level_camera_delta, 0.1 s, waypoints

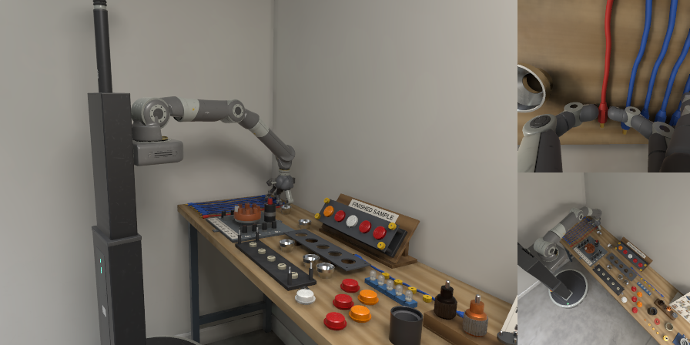R 129 564 2041, -2 100 6, -46 -6 89, 13, tips 0 -20 158, 30 125 157, 0 16 158, -30 125 156. Base. Camera 558, 0 18 98, 100 -1 0

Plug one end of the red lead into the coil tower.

R500505501499501500495t500504500i500500501m500498502r500500501 B500500500
